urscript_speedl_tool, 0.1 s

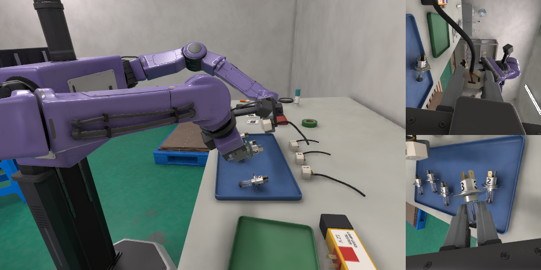R 66 252 488, 34 77 54, 23 49 -84, 15. L 167 228 603, -21 3 -98, -18 -98 1, 29. Camera 382, -3 38 92, 100 7 0

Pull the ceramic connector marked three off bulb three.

speedl(in_tool([-0.021, 0.148, -0.030, -0.44, -0.35, -0.40]), a=5) # right
rq_move(254) # right
speedl(in_tool([0.009, -0.015, -0.059, 0.18, -0.17, 0.19]), a=5) # left
rq_move(251) # left
